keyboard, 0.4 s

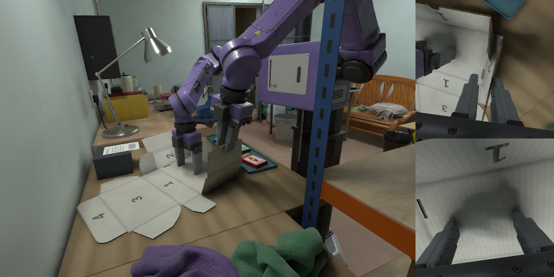R -81 325 654, -1 100 -1, 68 0 -73, 80. L 33 208 538, -17 97 18, 66 25 -71, 22. Base. Camera 340, -2 33 94, 100 6 0

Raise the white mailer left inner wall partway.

L> a31 r9 s65 k10 l6 x1
